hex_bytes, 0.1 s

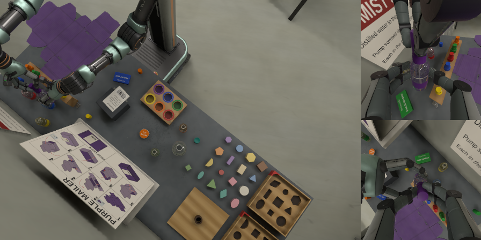R -612 1029 316, 19 93 -32, -97 13 -21, 9, tips 0 -13 145, 12 11 146, -12 15 146. L -591 1087 301, -80 60 -2, 20 29 93, 31, tips 0 22 144, 12 -26 147, -12 -26 147. Base. Camera 1303, 0 99 17, 100 0 0

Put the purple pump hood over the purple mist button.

7EF7FB7FB800800800FFF8008177E68007F77EF80082181C800800800800800800E03800800800800800800800800800800800800
